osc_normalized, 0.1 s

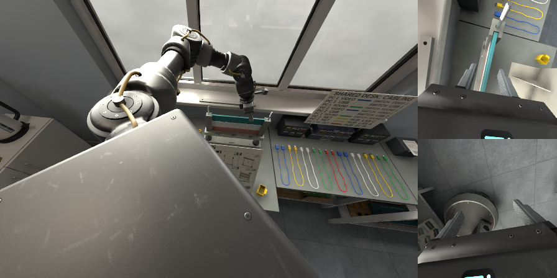R 60 -402 654, 0 0 -100, -71 -71 1, 110. L 596 363 1025, 28 -25 -93, -67 -74 0, 48. Base. Head 55 57. Camera 91 58 1607, 32 45 -84, 82 -58 0

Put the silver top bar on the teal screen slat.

[0.000, 0.000, 0.000, 0.000, 0.000, 0.000, -1.00, 0.038, 0.112, 0.024, 0.020, 0.015, -0.001, 0.12, 0.000, 0.000, 0.000, 0.000, 0.000]
